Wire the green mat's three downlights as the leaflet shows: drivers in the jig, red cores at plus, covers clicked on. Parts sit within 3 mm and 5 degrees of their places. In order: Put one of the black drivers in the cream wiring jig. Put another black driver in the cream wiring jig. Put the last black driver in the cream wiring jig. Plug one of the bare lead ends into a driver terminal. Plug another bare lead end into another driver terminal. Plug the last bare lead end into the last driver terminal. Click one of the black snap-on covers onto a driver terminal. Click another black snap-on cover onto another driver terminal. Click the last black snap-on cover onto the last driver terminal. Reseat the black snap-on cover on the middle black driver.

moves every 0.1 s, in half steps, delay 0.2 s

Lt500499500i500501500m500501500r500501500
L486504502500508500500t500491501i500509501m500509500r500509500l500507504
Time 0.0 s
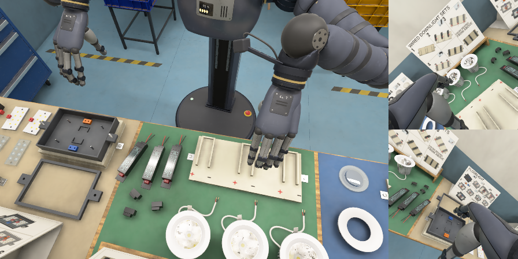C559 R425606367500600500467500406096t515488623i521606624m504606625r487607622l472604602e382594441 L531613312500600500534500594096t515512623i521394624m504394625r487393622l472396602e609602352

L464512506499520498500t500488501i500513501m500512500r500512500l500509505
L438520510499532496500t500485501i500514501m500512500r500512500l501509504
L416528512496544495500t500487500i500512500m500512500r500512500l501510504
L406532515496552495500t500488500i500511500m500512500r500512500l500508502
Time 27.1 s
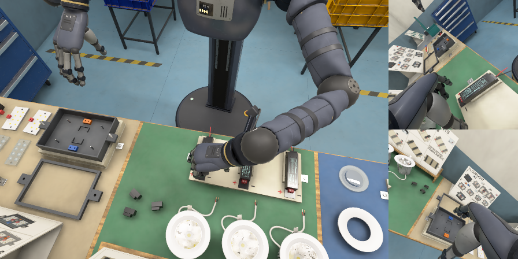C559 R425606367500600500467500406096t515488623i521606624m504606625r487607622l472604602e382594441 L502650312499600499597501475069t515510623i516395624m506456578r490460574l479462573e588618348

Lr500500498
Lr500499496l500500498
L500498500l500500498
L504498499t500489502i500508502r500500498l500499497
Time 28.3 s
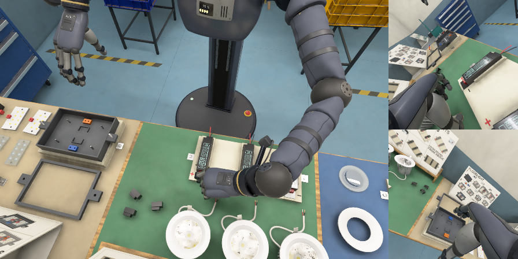C559 R425606367500600500467500406096t515488623i521606624m504606625r487607622l472604602e382594441 L506661297490600499596509473035t515489615i516421611m506456575r490460566l479461560e585620348

L498526480i501512500
L500518494t501490499i501508500
Li501506500
L500500500
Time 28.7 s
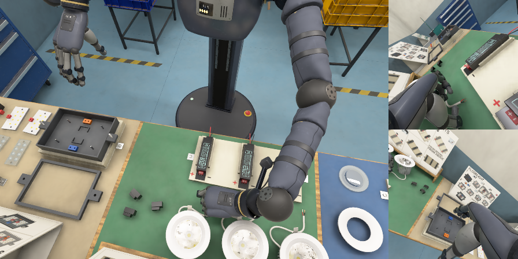C559 R425606367500600500467500406096t515488623i521606624m504606625r487607622l472604602e382594441 L506668289488599499596511473016t516476607i517434608m506456575r490460566l479461560e574620346

Lt500501500i500502499
Lt500501499i501505498m500500498r500500499l500500499
Lt500498500i500501500m500500499r499500500l500501500
Lt501496500l500500501
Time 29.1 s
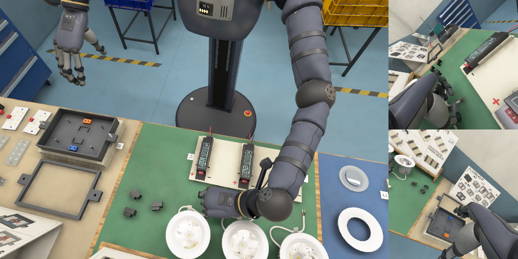C559 R425606367500600500467500406096t515488623i521606624m504606625r487607622l472604602e382594441 L506668289488599498596511473009t517471606i518438608m506456574r490460566l479461559e574620346

L500506500t501500500i499500500m500500501r500500501l500500501
L499516498502500499500t501497498i501504498m500500499r500500499l500499499
L498520499t500498500i500499500m500500501r501500500l501500500
L499518498
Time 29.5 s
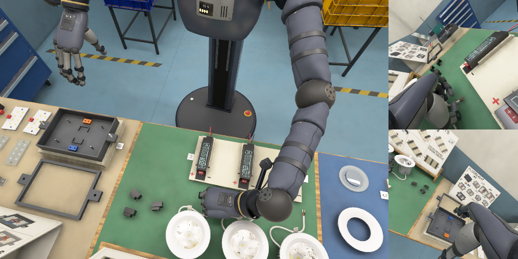C559 R425606367500600500467500406096t515488623i521606624m504606625r487607622l472604602e382594441 L506670289488599499596511473006t518469606i518440608m506456574r490460566l478461560e574620347

L500516500r500500501
L502522499
L502522499
hold
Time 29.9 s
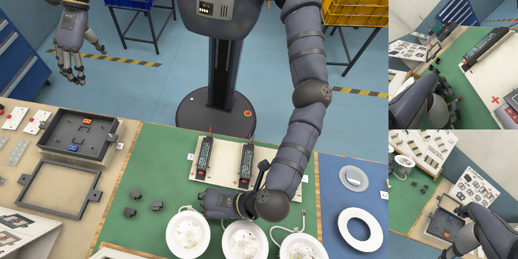C559 R425605367500600500467500406096t515488623i521606624m504606625r487607622l472604602e382594441 L506672288489599497596510473004t518467606i518439608m506456574r490460566l479461560e572621347

hold
hold
Lt500496500i500504500
Lt500495500i501505500
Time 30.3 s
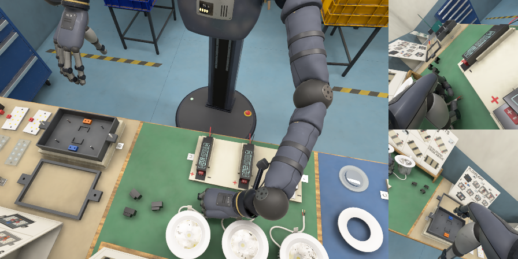C559 R425606367500600500467500406096t515488623i521606624m504606625r487607622l472604602e382594441 L506672288489599495596509473004t518466606i518439608m506456574r490460566l479461560e573622347

Li501505500
Li501505500
Li500505500
Lt500499500i500505500
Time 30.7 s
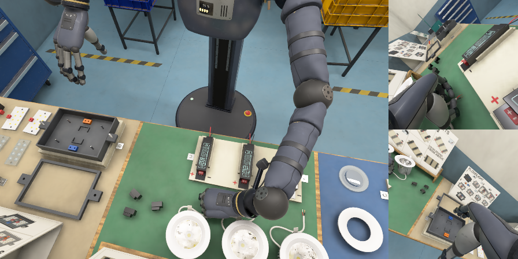C559 R425606367500600500467500406096t515488623i521606624m504606625r487607622l472604602e382594441 L506672288489599495596509474000t518462606i519444608m506456574r490460566l479461560e573622347

Lt500501500i500501500
Lt501497498i501504498m500500499r500500499l500500499
Li501503497m500500498r500500498l500500498
Lt500496498i500504498m500500497r500500497
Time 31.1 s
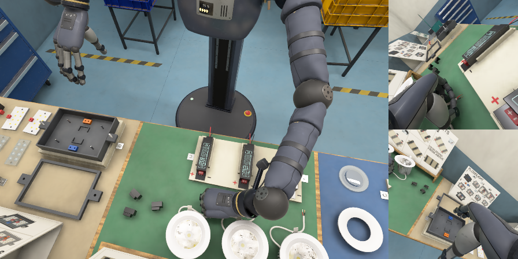C559 R425605367500600500467500406096t515488623i521606624m504606625r487607622l472604602e382594441 L506672288489599495596509474000t518462606i519447608m506456574r490460566l479461560e573622347

Ll500500498
Li500503499m500500498r500499498
Lt501496498i501504498l500499498
Lt501495498m500500498r500499499
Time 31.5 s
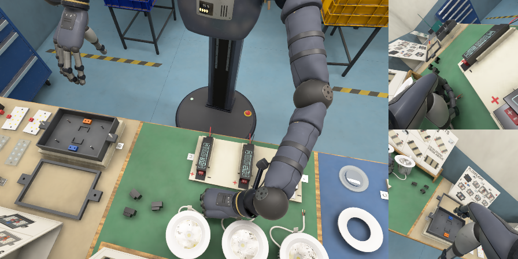C559 R425605367500600500467500406096t515488623i521606624m504606625r487607622l472604602e382594441 L506672288489599495596509474000t518461606i519449607m506456571r490459563l479461557e573622347

Li501505498r500500499
Lt501494497i501505497r500500499l500500499
Lt501493497i501506497m500500499r500500499
Lt501492496i501507496m500500499r500499499
Lm500500498r500499499l501500499
Lt501491495i501508495r500500499
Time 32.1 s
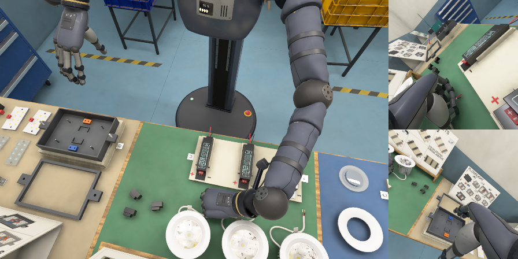C559 R425605367500600500467500406096t515488623i521606624m504606625r487607622l472604602e382594441 L506672288489599495596509474000t518460606i521450607m506456569r490459561l478460555e573622347

Lr500500499
Lt502490495i502509495r500500499l500499499
Lt502489494i502510494m500500499r499499499
L504506499r499499499
L504496499t502488493m500499499r500500499l500500499
L502488499t502487492i502511492m500499499r500500499
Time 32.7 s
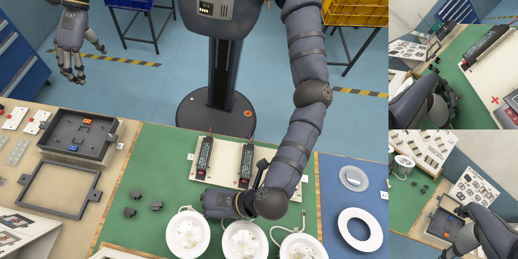C559 R425606367500600500467500406096t515488623i521606624m504606625r487607622l472604602e382594441 L506672288490599496596509473000t518460606i520450607m507456567r490458559l478459554e573622347

L501480502t502486492i502512492m500500499r500500499l500500499
L497474505t502486491m500500499r500499499
L492476509501498502500t502485491i502513491m500500499r500499499l500500499
L482488518500492500500t502485490m500500499r500499499
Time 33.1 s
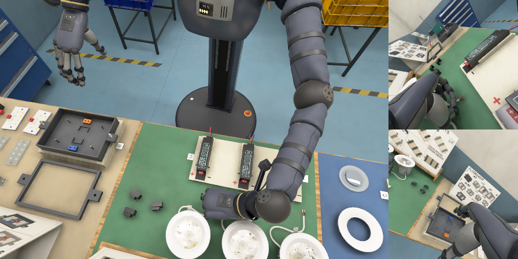C559 R425606367500600500467500406096t515488623i521606624m504606625r487607622l472604602e382594441 L506669288489599499596510473000t518459606i520450607m507456566r490458558l478459553e573621346

L472496527502486499500t503484490i503514490m500500499r500500499l501499499
L468500532500486500500t502488493i502510493m500500497r500499498l500499498e528512509
L468500534500486500500t501494496i501505496r500499498
L469500536501486502500t500499498i500501499m500499497r500499498l500499498
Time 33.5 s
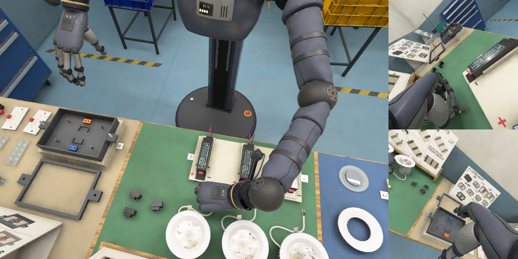C559 R425606367500600500467500406096t515488623i521606624m504606625r487607622l472604602e382594441 L501667293489599498597511480000t517459606i520450607m507456564r490457557l478459552e576622347

L470500534501486502500t500499499i500500499m500499500r499500500l501500500
L481504528500490500500t500499499m500500503r500501502l501501502
L494508523m500501505r500502503l501502503
L500504513m500501504r500502503l501501503
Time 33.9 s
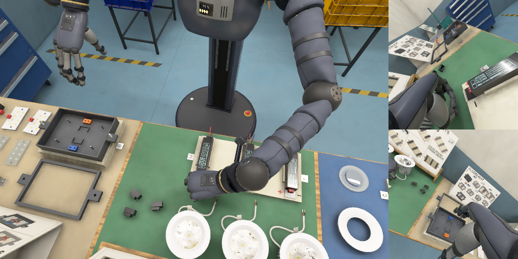C559 R425606367500600500467500406096t515488623i521606624m504606625r487607622l472604602e382594441 L495667300489599497599511490000t517460606i519449607m507455562r490456556l478458550e581625349

Lm500501503r500501502
Lr500500502l500500502
Lr500500501
Lm500500501
Lt500501499i500498500m500500502r500501502l500501501
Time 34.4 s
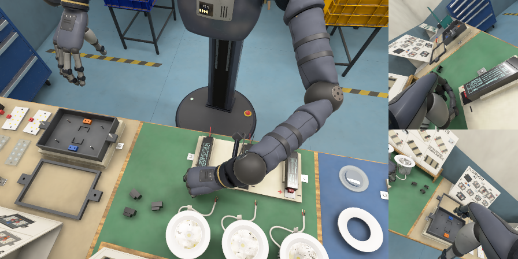C559 R425606367500600500467500406096t515488623i521606624m504606625r487607622l472604602e382594441 L494668303489599497599511491000t517460606i519448607m507456567r490458560l478460554e583626350

Lt500506500i499493501m500499504r500502503l501501503
Lt500508501i499490501m500499504r500501505l501501504
Li499491501m499499503r500500504l500500504
Li499495500m499500502r500500502l500500502
L500496500m500500502r500500501
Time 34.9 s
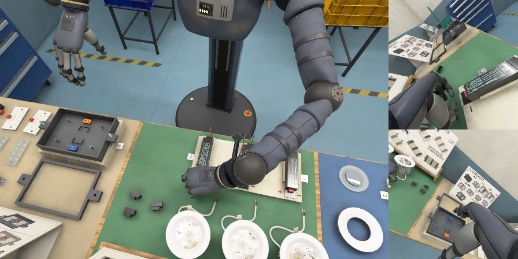C559 R425606367500600500467500406096t515488623i521606624m504606625r487607622l472604602e382594441 L494668303489599497599511491004t517466606i518440608m507456571r490460564l479461558e583626350

L502480499
L506460498m500501501
L521450492t500499500i500501500m500501501
L536454487
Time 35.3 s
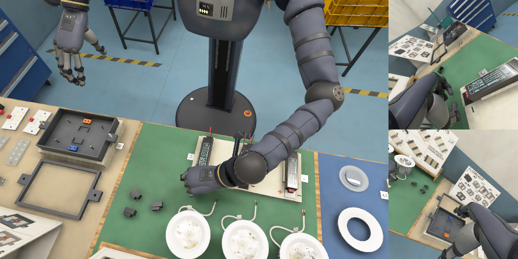C559 R425606367500600500467500406096t515488623i521606624m504606625r487607622l472604602e382594441 L495665302489599497599511491007t517468606i518437608m506456573r490460566l479461559e583625350

L533476490
L519498494
L510506497
hold
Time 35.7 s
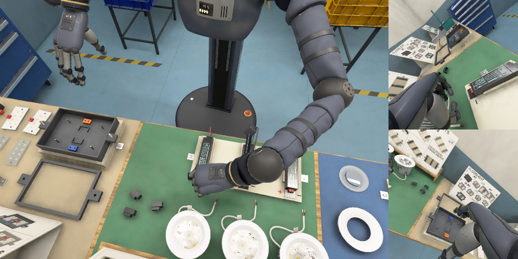C559 R425606367500600500467500406096t515488623i521606624m504606625r487607622l472604602e382594441 L501657300489599497599511491005t517467607i518438608m506457574r490460566l479461559e587622349

hold
hold
L507496508501504502500t500500499i500501499
L516496512501508502500t501497498i501503498m500500498r500500498l500500499
L521518486500514500500t500499499i500501499m500499500r500499500l501500500
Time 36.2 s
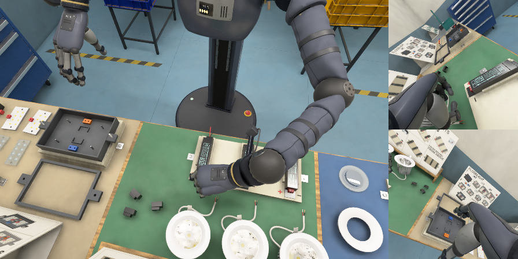C559 R425606367500600500467500406096t515488623i521606624m504606625r487607622l472604602e382594441 L501658300489599497599511491005t517467607i518438608m506457574r490460566l479461559e587622349

L522540454500520500500t501497499i501503499m500500498r500500498l500500499
L512538442500518500500t501494498i501505498m500500497r500500497l500500497
L503528445500512500500r500500497l501500497
L501522466t499503502i499496502m500500502r500500502l500500502
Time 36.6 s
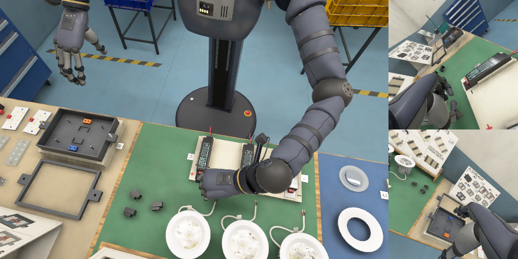C559 R425606367500600500467500406096t515488623i521606624m504606625r487607622l472604602e382594441 L506661297488599499597512481003t518465605i518439607m506456573r490459565l479461559e585622349

L500520487t499506503m500500502r500500502l500500502
L503512497m500500502r500500502
L502504499m500500502r500500502l500500501
hold
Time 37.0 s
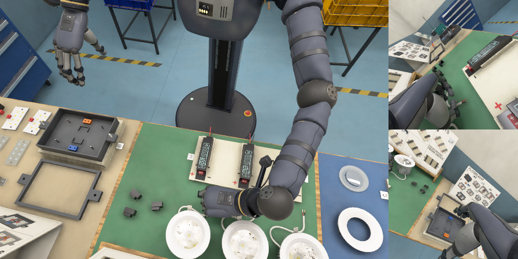C559 R425606367500600500467500406096t515488623i521606624m504606625r487607622l472604602e382594441 L506667289488599499596512475002t518465606i518439607m506457573r490460565l479461559e575620347

Lr500500501
L500502500
L500510500
L499518498499502498500
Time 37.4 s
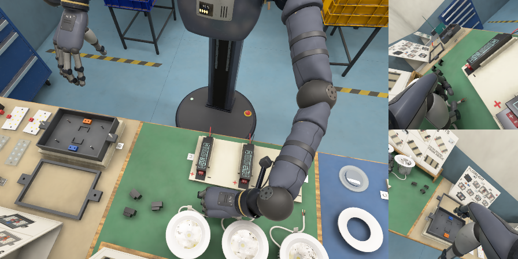C559 R425606367500600500467500406096t515488623i521606624m504606625r487607622l472604602e382594441 L506668289488599499596512475005t517467607i518437608m506457574r490460566l478461560e575621347

L499520498
L498516501
L501514502
L502514501
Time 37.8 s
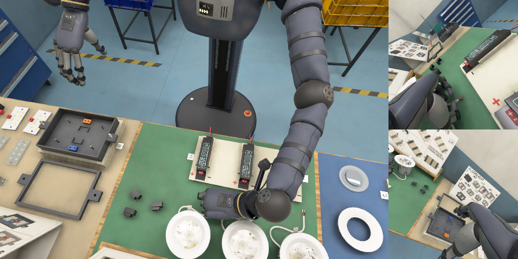C559 R425606367500600500467500406096t515488623i521606624m504606625r487607622l472604602e382594441 L506671288489599499596511474005t517467607i518437608m506457574r490460566l478461560e573621347

L502514499
hold
hold
hold
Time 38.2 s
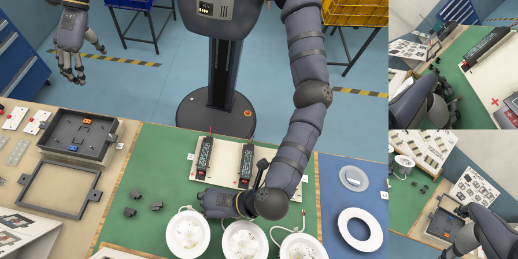C559 R425606367500600500467500406096t515488623i521606624m504606625r487607622l472604602e382594441 L506672289489599497596510475005t517467607i518437608m506457574r490460566l478461560e573622347

Lt500496500i500503500
Li500504500
hold
Li501504500
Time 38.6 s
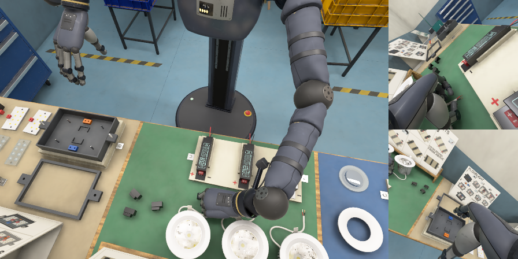C559 R425606367500600500467500406096t515488623i521606624m504606625r487607622l472604602e382594441 L506672289489599496596509475004t517466607i518438608m506457574r490460566l478461560e574622347

Lt500499500i501504500
Lt500499500i500504500
Lt500498500i500504500
Lt500498500i500504500
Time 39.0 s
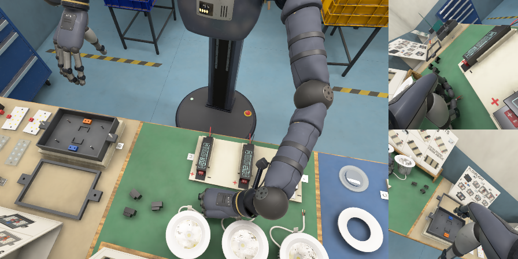C559 R425606367500600500467500406096t515488623i521606624m504606625r487607622l472604602e382594441 L506672289489599496596509475000t517463607i519443608m507457574r490460566l478461560e574622347

Lt500496500
Lt500500499i500499499
Lt501496497i501503497m500500499r500500499l501500499
Li501504497m500500497r500500498l501500498
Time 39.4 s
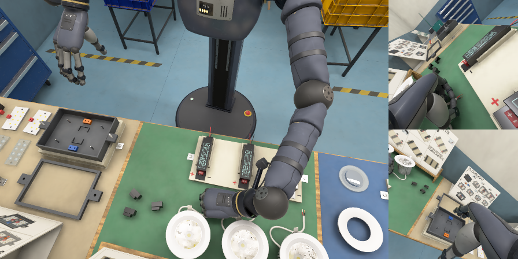C559 R425606367500600500467500406096t515488623i521606624m504606625r487607622l472604602e382594441 L506672289489599496596509475000t517461607i519446609m507457574r490460566l478461560e574622347

Li501504498r500500497
Lt500497498i500504498m500500497l500500498
Lt500496498i500505498m500500497r500499498l500499498
Lt500495498i501505498r500499498
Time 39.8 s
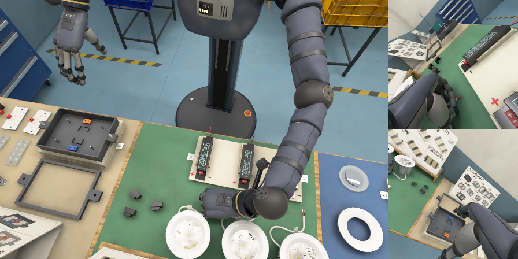C559 R425606367500600500467500406096t515488623i521606624m504606625r487607622l472604602e382594441 L506672289490599496596509475000t518460605i519448606m507457571r490460564l479461557e574622347

Li501505498r500499498l500499498
Lt501494497i501506497m500500499
Lt501495498i501505498m500500497r500500497l500500498
Lt500499500i500501500l500500498
Lt500499499m500499498r499499498
Lt501493496i501506496m500499500r499499500
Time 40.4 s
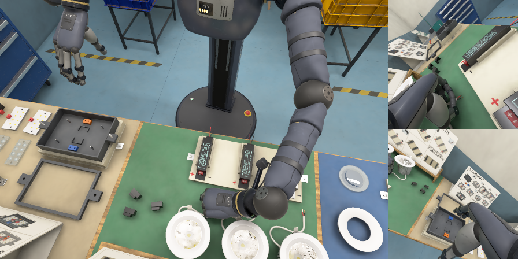C559 R425606367500600500467500406096t515488623i521606624m504606625r487607622l472604602e382594441 L506672289490599496596509475000t518460606i520449607m507457567r490459560l479460554e574622347

Lt501490494i502509494
Lt501489494i502509494
L502508499t502488494i502510494m500500499r500500499
L502498499t502488493i502511493
L502488499t502487493
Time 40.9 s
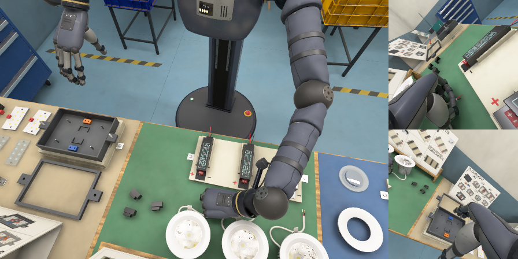C559 R425606367500600500467500406096t515488623i521606624m504606625r487607622l472604602e382594441 L506672289489599496596509475000t517459606i519449607m507456567r490458559l478459553e574622347

L501478498t502487492i502512492m500500499r500499499l500499499
L499472502t502486491i502513491e508486498
L487478514501494502500t502488492i502511492m500499497r500499498l500499498e519496501
L474488524500490500500t501493495i501507495m500500497r500499498l500499498
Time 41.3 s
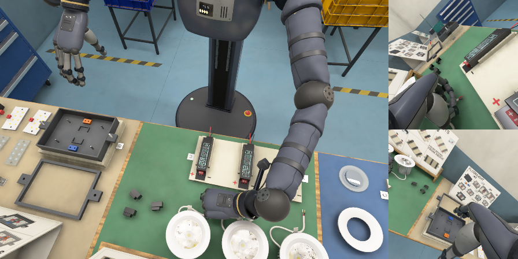C559 R425606366500600500467500406096t515488623i521606624m504606625r487607622l472604602e382594441 L506669288489599499596510475000t518459606i520449607m507456565r490458558l478459553e574620346

L468498532500488500500t500498498i500502499m500500497r500499498
L466500535500486500500t500500499i500500499m500500499
L465498535501486502500t500500499m500500502r500501501l501501502
L466500535501488502500m500500504r500502503l501502503
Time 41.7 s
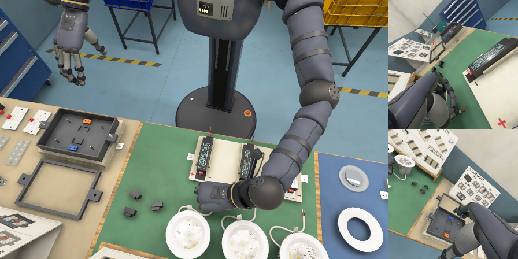C559 R425606367500600500467500406096t515488623i521606624m504606625r487607622l472604602e382594441 L501667293489599498598510481000t518460606i520449607m507455562r490457556l478458551e578622348

L478504531500492500500i500501500m500501504
L491506526500496500500m500501503r500501502l500501502
L498504515m500500502
Lr500500501
